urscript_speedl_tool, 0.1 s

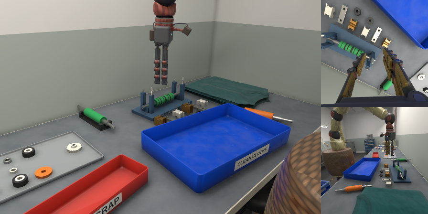R 14 262 893, 0 100 -1, -19 -1 -98, 50. Base. Camera 434, 1 39 92, 100 -2 0

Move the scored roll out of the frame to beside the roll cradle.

speedl(in_tool([0.025, -0.170, -0.002, 0.00, 0.02, -1.67]), a=5)
rq_move(159)
set_base([0.000, 0.000, 0.00])
